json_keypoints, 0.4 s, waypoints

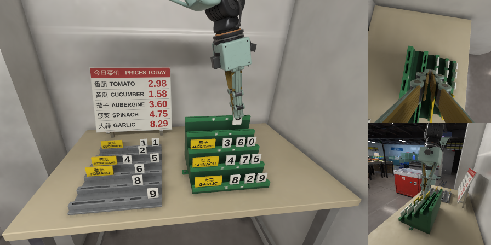R 1049 364 226, 25 0 -97, 0 -100 0, 5. Base. Camera 783 -219 456, 11 90 -41, 99 -12 1
{"arm": {"points": [1018.9, 364.1, 341.7, 1049.0, 375.9, 225.5, 1049.0, 351.3, 225.6]}, "base": [0.0, 0.0, 0.000]}

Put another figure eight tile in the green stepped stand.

{"arm": {"points": [1066.8, 383.3, 322.8, 1100.1, 393.3, 207.5, 1100.1, 373.3, 207.6]}, "base": [0.1, 0.0, 0.000]}
